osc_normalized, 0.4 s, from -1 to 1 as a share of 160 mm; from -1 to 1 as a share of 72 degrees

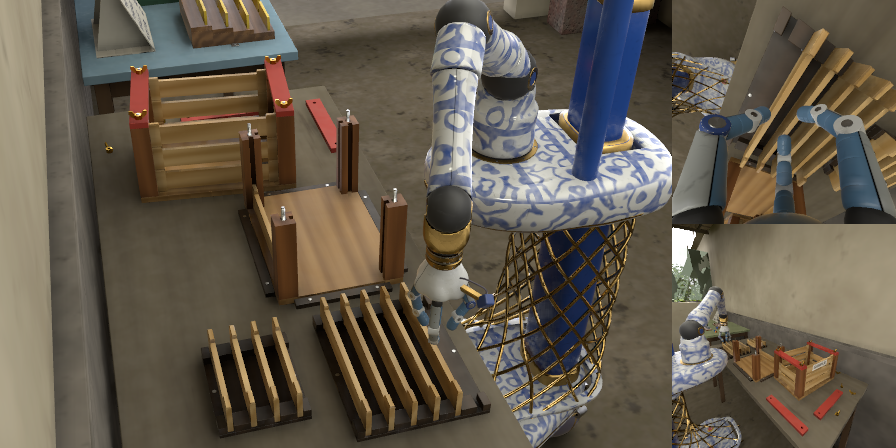R 356 432 903, 0 -1 -100, 100 1 0, 36, tips 0 -26 146, 23 13 147, -22 13 146. Base. Camera 818 1474 1953, -21 -78 -59, -97 26 0

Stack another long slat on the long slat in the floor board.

[-0.031, 0.059, -0.033, 0.000, 0.000, 0.000, 0.50, 0.000, 0.000, 0.000, 0.000, 0.000, 0.000, 0.000, 0.000, 0.000, 0.000, 0.000, 0.000]
